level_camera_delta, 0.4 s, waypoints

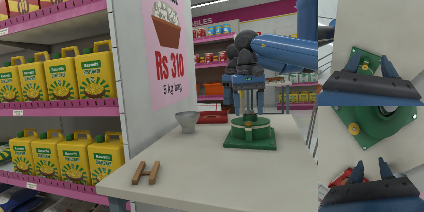R 313 159 1021, -13 99 2, -71 -8 -70, 44. L 285 151 731, 0 100 0, -97 0 22, 60. Base. Camera 1140, -1 14 99, 100 9 0

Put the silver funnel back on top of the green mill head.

R425493545508471513500 L488495464500467500500 B500500500
